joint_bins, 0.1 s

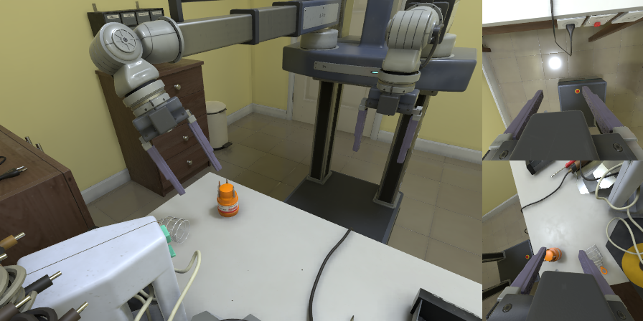R joints 0 183 204 27 -98 -60, 806 -64 873, -13 45 -88, 86 -39 -33, 66. L joints 0 5 33 0 -90 0, 489 171 845, 0 0 -100, 0 -100 0, 80. Torso joints 594. Camera 1075 245 1147, -67 -52 -52, -60 80 -4

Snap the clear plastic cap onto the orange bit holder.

132 133 133 140 125 97 210 128 128 128 128 128 128 255 128
